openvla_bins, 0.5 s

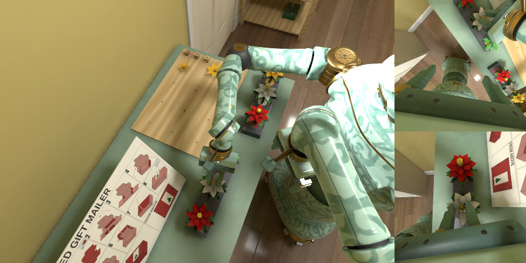R 55 165 822, -9 82 56, -97 -21 14, 24. L 226 91 645, 4 45 89, -24 -86 45, 110. Base. Camera 1696, -4 -45 -89

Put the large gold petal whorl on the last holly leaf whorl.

128 128 127 128 128 128 40 128 128 128 128 128 128 255 128 128 128
